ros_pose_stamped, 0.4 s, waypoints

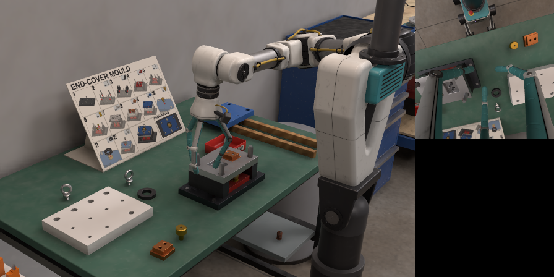R 437 -36 1008, 4 3 -100, 69 72 5, 59, tips 0 -36 199, 31 18 200, -31 18 199. Base. Camera -415 1076 1735, 55 -73 -42, -79 -61 3
pose: {position: {x: 0.4374, y: -0.0361, z: 1.0077}, orientation: {x: 0.375, y: 0.927, z: 0.021, w: 0.014}}
gripper: {position: 0.0593}
thumb: {thumb_x: 0.0000, thumb_y: -0.0362, thumb_z: 0.1994}
index: {index_x: 0.0311, index_y: 0.0182, index_z: 0.1997}
middle: {middle_x: -0.0311, middle_y: 0.0181, middle_z: 0.1993}
base: {forward: 0.0000, left: 0.0000, turn_left: 0.000}

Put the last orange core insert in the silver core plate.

pose: {position: {x: 0.4108, y: 0.1084, z: 1.0075}, orientation: {x: 0.102, y: 0.994, z: 0.027, w: 0.006}}
gripper: {position: 0.0611}
thumb: {thumb_x: 0.0000, thumb_y: -0.0366, thumb_z: 0.1998}
index: {index_x: 0.0311, index_y: 0.0177, index_z: 0.1998}
middle: {middle_x: -0.0313, middle_y: 0.0184, middle_z: 0.1993}
base: {forward: 0.0000, left: -0.0001, turn_left: 0.000}
